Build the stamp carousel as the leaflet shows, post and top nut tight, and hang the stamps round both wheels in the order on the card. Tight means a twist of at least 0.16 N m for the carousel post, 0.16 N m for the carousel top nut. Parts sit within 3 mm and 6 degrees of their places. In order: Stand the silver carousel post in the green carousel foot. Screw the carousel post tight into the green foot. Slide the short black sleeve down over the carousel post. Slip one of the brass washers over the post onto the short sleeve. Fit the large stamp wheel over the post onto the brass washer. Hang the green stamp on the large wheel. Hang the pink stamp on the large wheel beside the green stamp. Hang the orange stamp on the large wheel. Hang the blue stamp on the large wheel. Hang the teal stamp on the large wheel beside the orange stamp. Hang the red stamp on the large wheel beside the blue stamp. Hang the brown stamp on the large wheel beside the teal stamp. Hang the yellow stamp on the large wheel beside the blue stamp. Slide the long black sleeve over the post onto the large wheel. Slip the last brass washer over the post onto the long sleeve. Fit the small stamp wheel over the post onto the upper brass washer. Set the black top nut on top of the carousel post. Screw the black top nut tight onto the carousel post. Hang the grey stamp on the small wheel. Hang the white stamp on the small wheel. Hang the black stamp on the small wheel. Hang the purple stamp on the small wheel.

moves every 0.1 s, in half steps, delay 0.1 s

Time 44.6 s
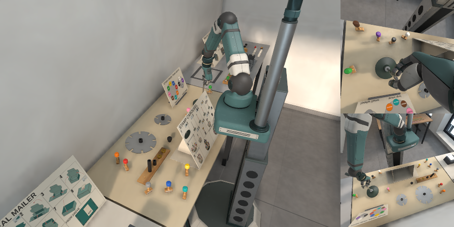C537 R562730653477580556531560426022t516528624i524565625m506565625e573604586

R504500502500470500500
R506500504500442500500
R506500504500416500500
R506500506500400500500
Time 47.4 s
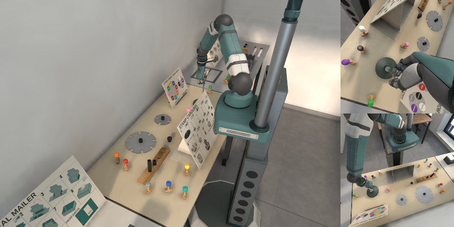C537 R562730653529580553462560430015t515532625i524561625m506562626e570607588

R508500498500406500500t500500499i500495500m500500499
R506500500500428500500t500499500i500495500
R504500500500458500500i500495500
Ri499494500
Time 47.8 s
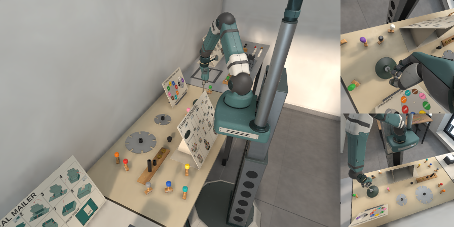C537 R562730653498580560502560420013t515531625i525557626m506562625e572605587

Ri499493500
Rt500505499i499498499m500499500
Rt501509498i499497498m500497499
R498500500500506500500t501509497i499497497
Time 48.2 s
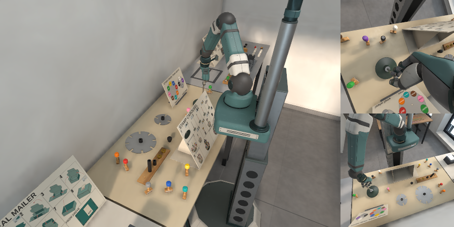C537 R562730653498580560503560420011t515533624i524555626m506562625e572605587

R496500500500530500500t500506498
R494500500500558500500t500507498
R492500500500586500500m500497499
R490500502500604500500
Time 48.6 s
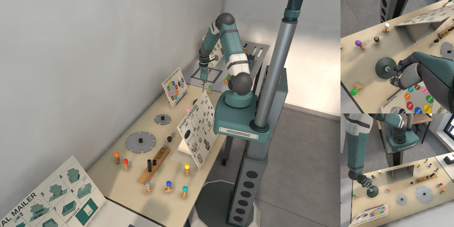C537 R562730653519580557474560424009t515534624i524554625m506562625e570607588

R490500506500614500500t502508498i499497499m500495499
R492500508502616500500i499498500m500496499
R494500508502616500500t502508498
R496500510502618500500t502509497i499496498m500495498
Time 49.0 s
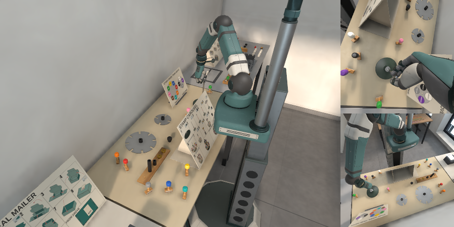C537 R561730653555580525428560466008t514534624i524553625m506562625e569611590

R498502510502622500500t502510497
R502500510502622500500
R504500510500622500500
R506500510500624500500i498497499
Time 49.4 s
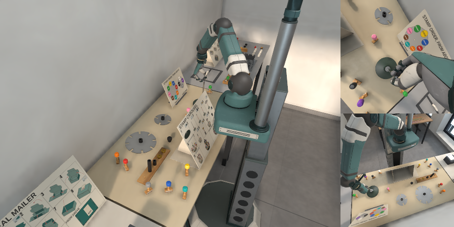C537 R561730654552580469431560541008t514535623i524553624m506563625e571615594

R508500508500626500500
R510500506500626500500t502507498i499497499m500495499
R510500504500624500500t502505499i499497499m500496499
R510500500500624500500t502506498
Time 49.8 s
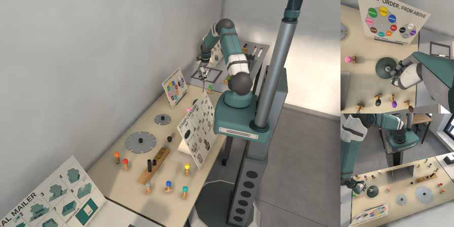C537 R562730654515580442479560577008t514535623i524554625m506563625e575615595

R512500498500624500500t502508498i499496499m500495498
R512502496500622500500t502506499i499497500m500496499
R510502494500620500500t502506498i499497499m500495499
R508502492498620500500t502508497i499496498
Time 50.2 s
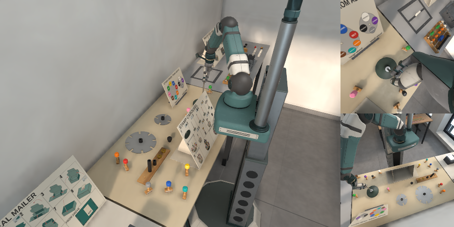C537 R562730654465580451546560566008t514535624i524553625m506562625e578611593

R508500490498618500500t502510497m500495498
R506500488498616500500
R504500488498614500500t502509498m500495498
R502500488498614500500i498496499
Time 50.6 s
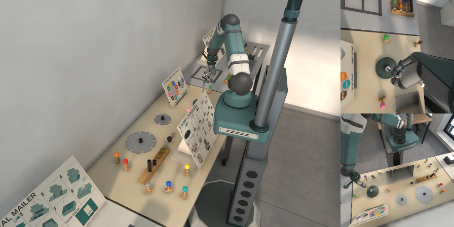C537 R562730653440580492579560511007t514536623i524553625m506562625e578607590

R500500488498612500500
R498500490500610500500
R496500490500608500500
R494500490498606500500
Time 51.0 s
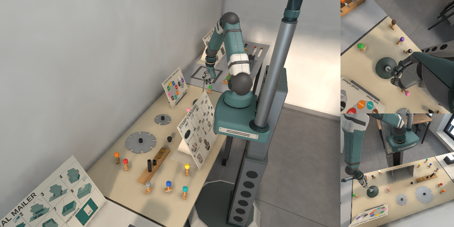C537 R562730653452580537563561452007t513536624i524553625m506561625e576605587

R494500492498590500500
R494500494500570500500
R496500496500540500500
R498500496500516500500
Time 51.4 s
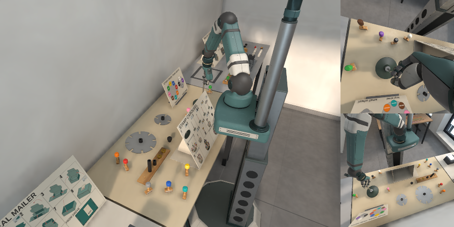C537 R562730653476580555532560427006t513536624i524553625m506561624e574605587

hold
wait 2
Rt503505498i499500499m500498499
Rt502498500i501507500m500501500
Rt502494501i501511501m500504501
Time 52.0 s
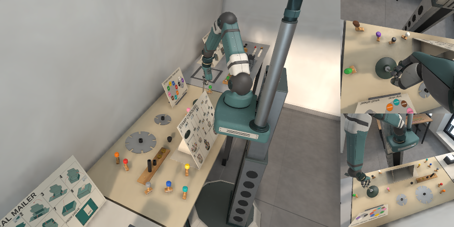C537 R562730653477580555531560426007t513535623i524553625m506561624e573605587

Rt502494501i501511501m501504501
Rt501495501i499508501
R500500502i499502500
Rt500499500
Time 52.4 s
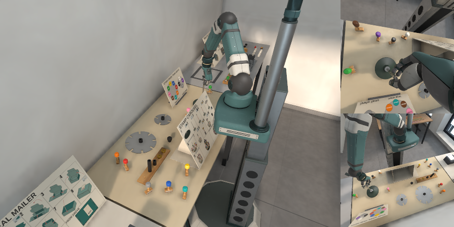C537 R562730653477580555531560426022t515528625i524565626m507565625e573605587

R500500502500496500500t500501500
R502498502500472500500
R506500502500442500500
R508500504500414500500
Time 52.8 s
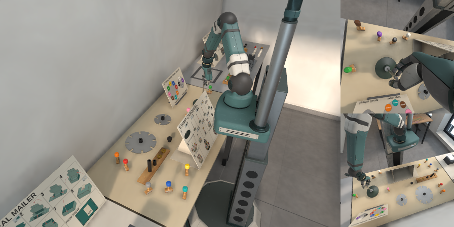C537 R562730653470580552540560431021t515529625i524565626m507565625e574605587

R506500506500400500500
R504500508500394500500
R502500510500390500500
R502500510500388500500
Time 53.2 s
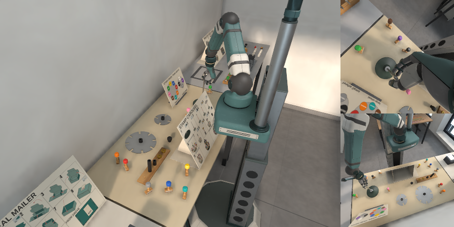C537 R562730653443580520575560473021t515529625i524565626m507565625e577606588

R500500510502388500500
R498500508502386500500
R494500508500384500500
R494500508500382500500
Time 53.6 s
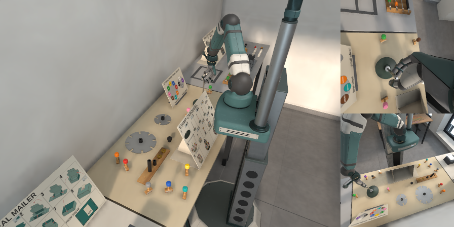C537 R562730653446580473571560536021t515529625i524565626m507565625e578610592

R492500506500382500500
R490500504500380500500
R490500502500378500500
R490500500500378500500
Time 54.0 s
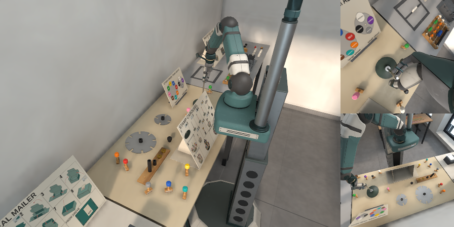C537 R562730653485580442520560577021t515529625i524565626m507565625e576614594

R490500500500376500500
R490500496500376500500
R490498494500376500500
R492498490500376500500
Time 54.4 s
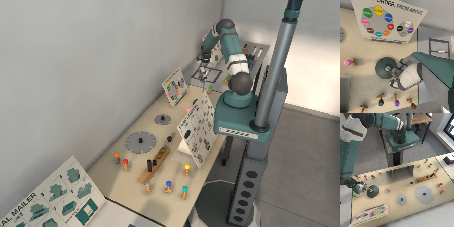C537 R562730653535580451454560565021t515529625i524565626m507565625e572616595

R494500490500376500500
R498500490500376500500
R500500490500378500500
R502500490500380500500
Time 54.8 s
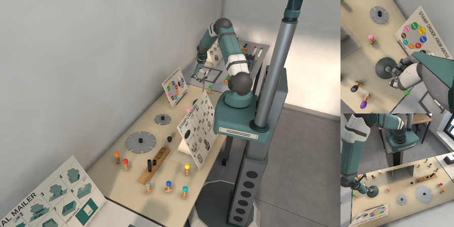C537 R561730653560580496420560506021t515529625i524565626m507565625e569613592

R502500490500380500500
R504500490500382500500
R506498492500384500500t500506500i500494500m500495500
R510498494498386500500
